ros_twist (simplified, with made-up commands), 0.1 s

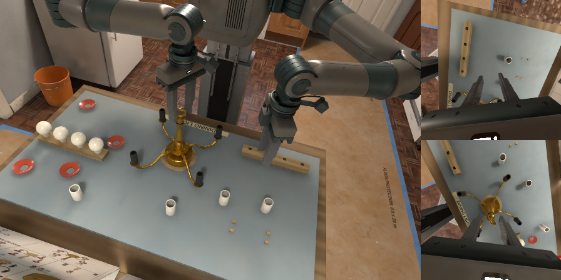R 544 5 210, 0 0 -100, 89 -45 0, 48. L 569 263 170, 0 0 -100, 94 35 0, 44. Base. Camera 1111 212 757, -67 -13 -73, -30 95 10

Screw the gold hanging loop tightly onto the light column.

right_twist: {linear: {x: -0.007, y: -0.020, z: 0.000}, angular: {x: 0.00, y: 0.00, z: 0.00}}
right_gripper: {position: 0.048}
left_twist: {linear: {x: 0.000, y: 0.000, z: 0.000}, angular: {x: 0.00, y: 0.00, z: 0.00}}
left_gripper: {position: 0.044}
cmd_vel: {linear: {x: 0.000, y: 0.000}, angular: {z: 0.00}}
